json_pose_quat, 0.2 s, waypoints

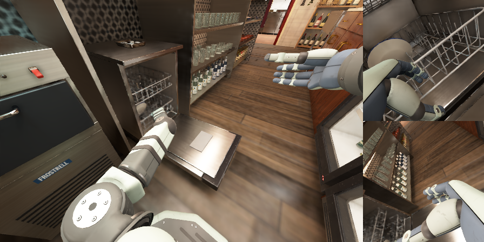R 461 47 796, 23 95 -19, 86 -29 -42, 81, tips 13 -10 103, 18 89 104, 3 90 105, -11 90 102. L 605 613 267, 40 5 -92, -15 -98 -11, 54, tips 12 -7 105, 20 -72 105, 5 -75 105, -9 -34 55. Camera 121 51 880, 60 44 -67, 59 -81 0
{"right": {"position": [0.461, 0.047, 0.796], "rotation": [0.495, -0.695, -0.331, -0.402], "gripper": 0.081, "thumb": [0.013, -0.010, 0.103], "index": [0.018, 0.089, 0.104], "middle": [0.003, 0.090, 0.105], "ring": [-0.011, 0.090, 0.102]}, "left": {"position": [0.605, 0.613, 0.267], "rotation": [0.041, -0.975, 0.085, -0.199], "gripper": 0.054, "thumb": [0.012, -0.007, 0.105], "index": [0.020, -0.072, 0.105], "middle": [0.005, -0.075, 0.105], "ring": [-0.009, -0.034, 0.055]}}

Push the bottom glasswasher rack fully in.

{"right": {"position": [0.461, 0.046, 0.796], "rotation": [0.495, -0.695, -0.331, -0.403]}, "left": {"position": [0.606, 0.576, 0.272], "rotation": [0.040, -0.975, 0.086, -0.198], "gripper": 0.070, "thumb": [0.012, 0.003, 0.105], "index": [0.020, -0.081, 0.105], "middle": [0.005, -0.083, 0.105]}}
